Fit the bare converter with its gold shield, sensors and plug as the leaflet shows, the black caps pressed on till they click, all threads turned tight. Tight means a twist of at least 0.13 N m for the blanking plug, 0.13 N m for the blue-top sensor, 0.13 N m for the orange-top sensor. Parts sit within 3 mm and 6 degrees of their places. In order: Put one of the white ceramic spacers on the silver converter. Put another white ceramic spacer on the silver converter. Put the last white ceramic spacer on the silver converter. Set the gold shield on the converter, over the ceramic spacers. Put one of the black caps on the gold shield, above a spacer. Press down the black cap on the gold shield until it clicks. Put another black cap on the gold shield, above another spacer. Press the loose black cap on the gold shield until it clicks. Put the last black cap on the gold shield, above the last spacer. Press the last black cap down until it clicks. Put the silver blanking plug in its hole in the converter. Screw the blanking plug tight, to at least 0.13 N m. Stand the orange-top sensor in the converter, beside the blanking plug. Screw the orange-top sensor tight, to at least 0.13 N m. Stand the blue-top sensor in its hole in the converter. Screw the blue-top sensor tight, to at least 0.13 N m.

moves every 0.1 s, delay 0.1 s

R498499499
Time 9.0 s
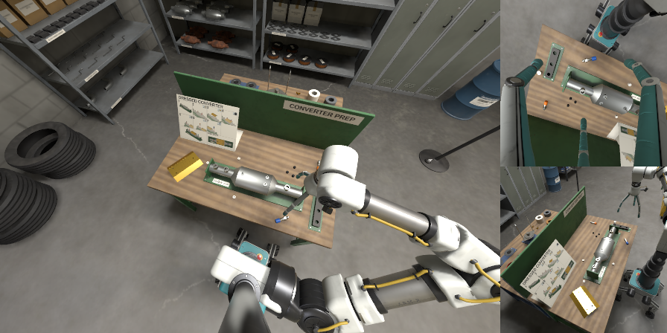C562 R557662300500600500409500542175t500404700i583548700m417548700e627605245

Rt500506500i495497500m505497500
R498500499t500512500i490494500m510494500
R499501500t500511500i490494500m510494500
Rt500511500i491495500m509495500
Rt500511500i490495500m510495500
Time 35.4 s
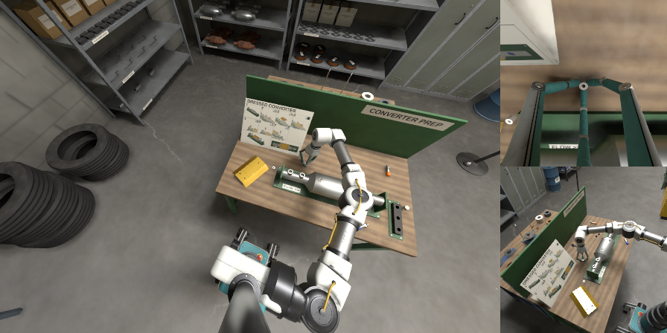C562 R595745384500600500566500425013t500486699i512507699m490506700e605660296

Ri487493495
Rt500508497i490494496m510493496
Rt500506498i492495497m508494497
hold
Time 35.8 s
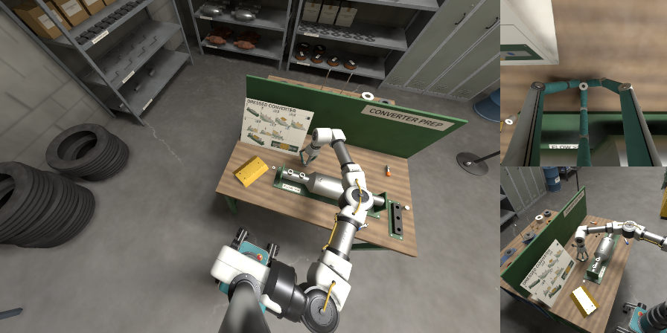C562 R595745384500600500566500425012t500486699i511507699m491506699e605660296

Rt500507498
hold
hold
R498485499500501500500
R500471497500502500500
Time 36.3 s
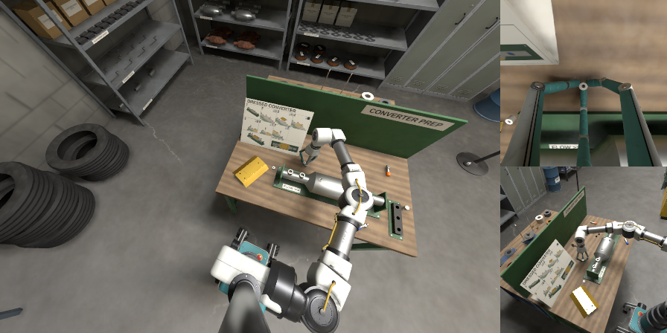C562 R595745384500600500566500425012t500486699i511507699m491505699e605660296

R508459489500506500500
R517456479500510499500
R528458467500513500500i493494497
R535461459500514500500
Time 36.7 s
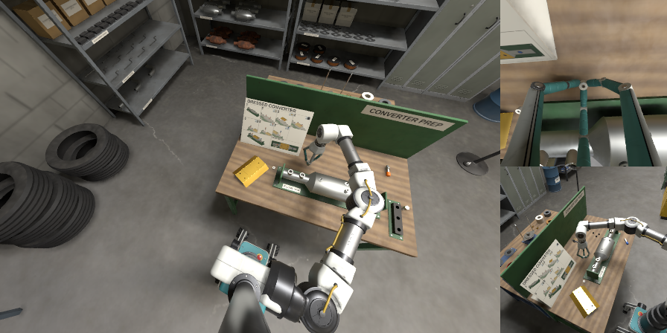C563 R599733380500600500560500420012t500486699i511507699m491505699e609654293

R540463454500514500500
R541464453499515500500
R541465453499515500500
R541465452499515500500e531484454
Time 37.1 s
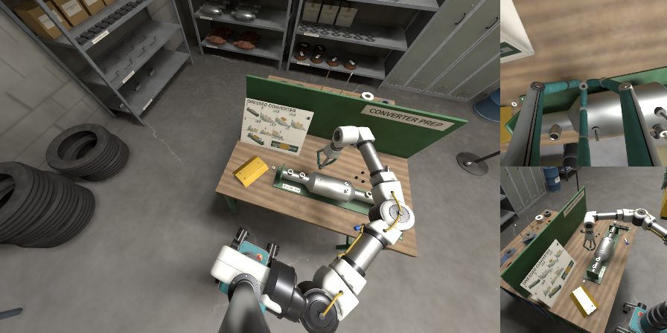C562 R612721366500600500546500411012t500486699i511506699m491505699e623648279

R541465452499515500500m508493496e528484453
R540465452499515500500e525485453
R538466454499514500500e521487455
R536468457499513500500
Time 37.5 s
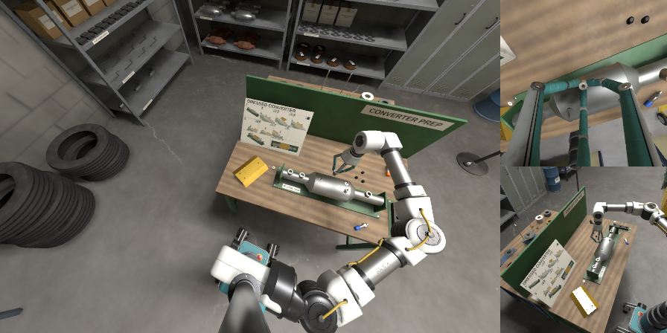C562 R625710351500600500530500405012t500486699i511506699m491505699e632642264

R530472465500511500500
R523480472500509500500
R516489481499506500500
R510497487499504500500
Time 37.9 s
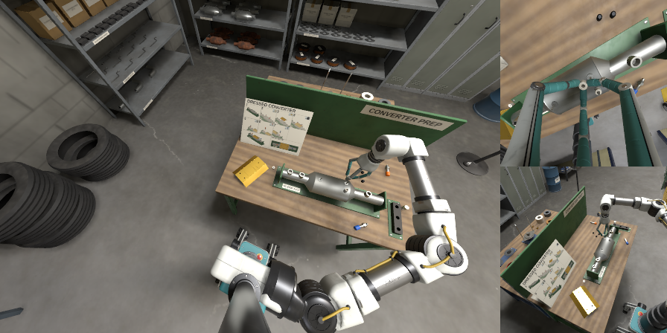C562 R635702340500600501518501402012t500486699i511506699m491505699e637639252

R505501493
R502503496
R500503498
R499503499
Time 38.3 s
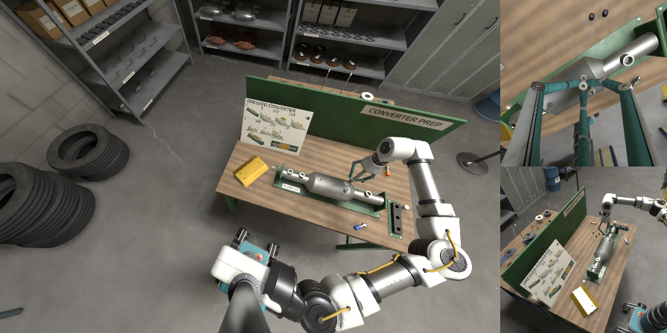C562 R637703338500600500516500401012t500486699i511506699m491505699e638639249

hold
hold
hold
hold
R498506499
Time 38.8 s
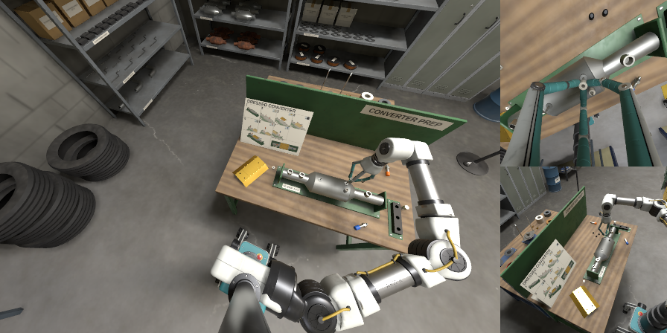C562 R638704338500600500516500401012t500486699i511506699m491505699e639640249

R498513498500500501500
R498519498i493494497m507493497
R499519499
R498517499
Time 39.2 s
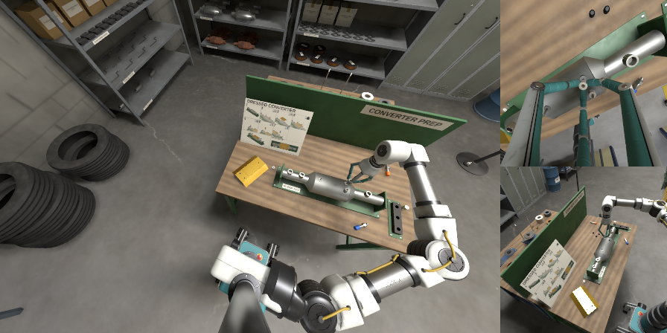C562 R637708337499600500516500401012t500486699i511506699m490505699e639642248

R498515499
R499512499501500500500t500508497i492493497m509493496
R499508500t500506498i494495498m507495497
R499504500t500502499i498498499m502498499
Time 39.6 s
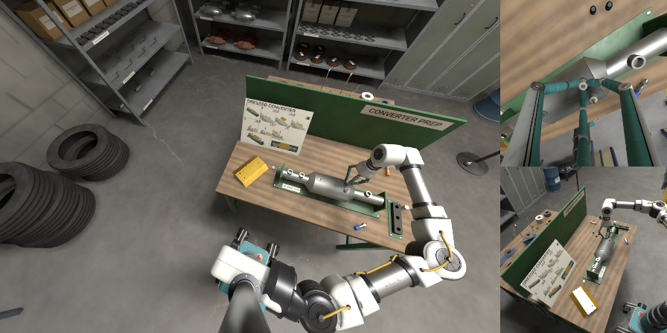C562 R637714337499600500516500401012t500486699i511506699m490505699e639644248

Rt500499500i501500500m499500500
Rt500499500i501501500m499500500
Rt500498500i502501500m499501500
Rt500497500i502501500m498501500
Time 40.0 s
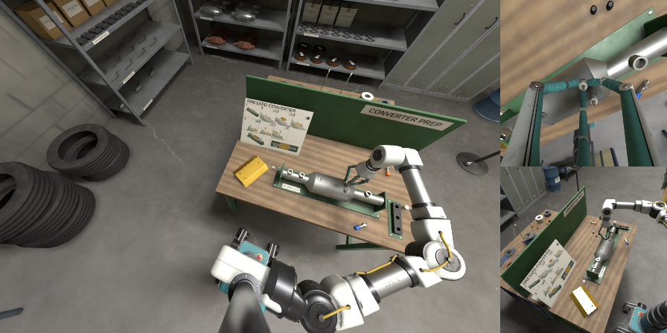C562 R637715337498600501516501401016t500484699i512507699m488506700e640645248

Rt500497500i503501500m497501500
Rt500499500i503501500m496502500
Rt500499501i502501500m496503500
Ri502501500
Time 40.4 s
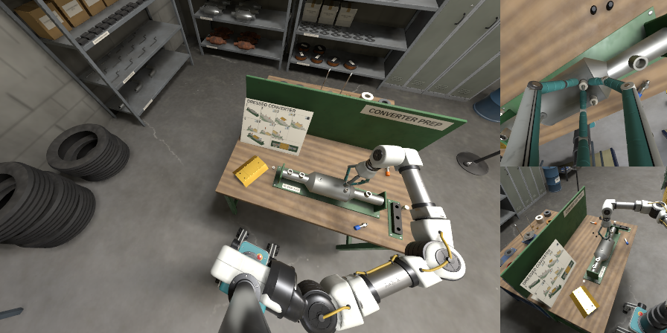C562 R637715337498600501516501401023t500481699i516509699m484508700e640645248

Ri501501500
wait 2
R498485499
R496472500500501500500
R485465505500505500500
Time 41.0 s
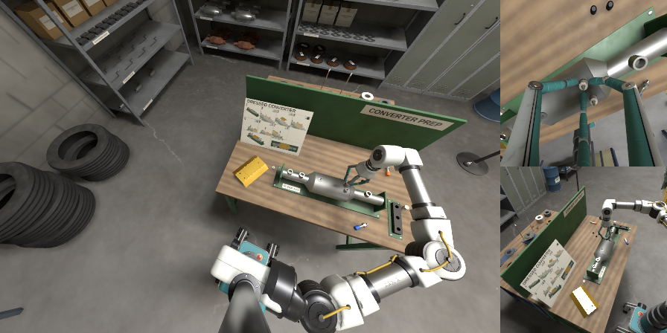C562 R637714337498600500516501401026t500480700i517510699m483510700e639644248

R471469511500509500500
R454480518499513500500
R441489524499515500500e486490531
R434495526499516499500
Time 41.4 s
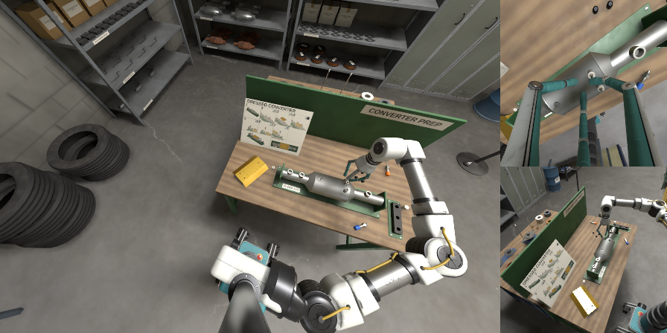C562 R630704341498600501508501400026t500480700i517510699m483510700e638641252

R431497527500516499500
R430499527500517500500
R430499528500517500500
R430499528500517500500
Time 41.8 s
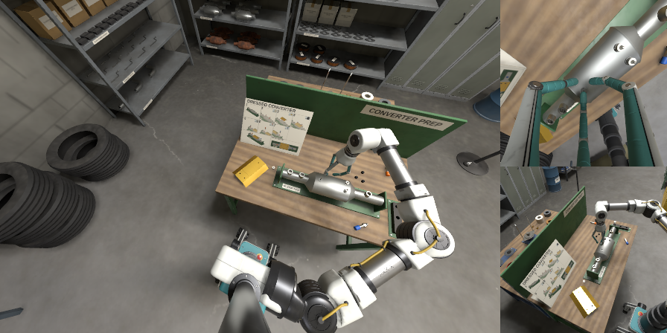C562 R609703349499600500489500401026t500480700i517510699m483510700e632637263

R430499527500516500500
R431499527500516500500e467495541
R431499527500517500500
R431498528500517500500
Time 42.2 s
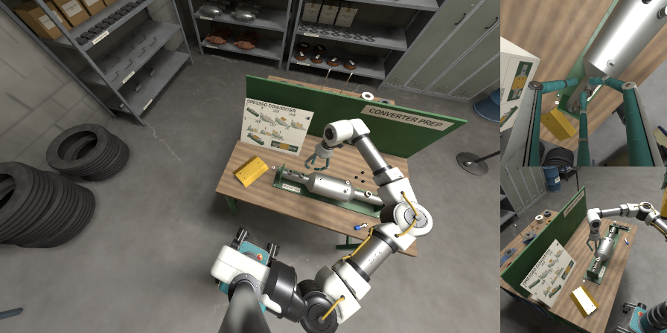C562 R587703359499600500471499404026t500480700i517510699m483510700e622636277

R430500527500517500500
R431504527501517500500
R433510526501518499500
R441525523501519499500
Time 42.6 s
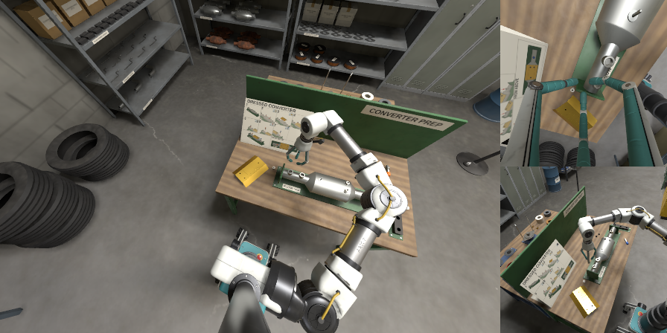C562 R565703368499600499453499412026t500480700i517510699m483510700e609635290

R451540519500519499500
R464553514500518500500
R475558509500516500500
R484553505501513500500
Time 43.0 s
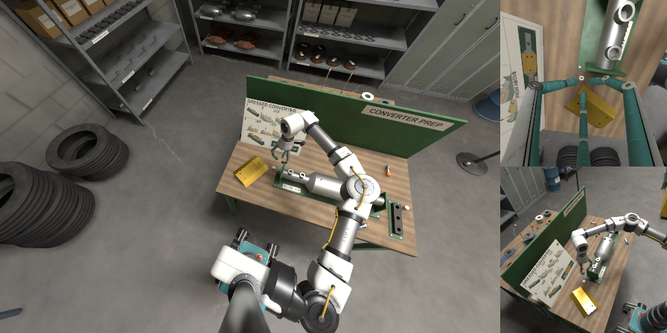C562 R548715375500600499435500424026t500480700i517510699m483510700e597640300

R489544503501510500500
R494531501
R496523500
R498515500
